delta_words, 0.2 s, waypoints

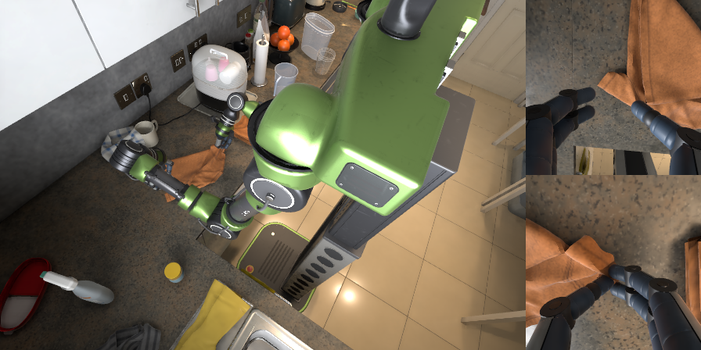R -96 951 759, -8 100 4, 61 1 79, 0, tips 0 -8 145, 12 3 146, -12 3 146. L -301 871 516, 0 100 0, 51 0 86, 40, tips 0 29 145, 12 -28 146, -12 -28 147. Base. Camera 1903, 7 84 54, 100 -9 0

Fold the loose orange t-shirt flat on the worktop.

R right 0t500528482i500478487m500478487 L right 3 down 17 away 1 cw 3 close 8t500497500i500503500m500505500 B500500500
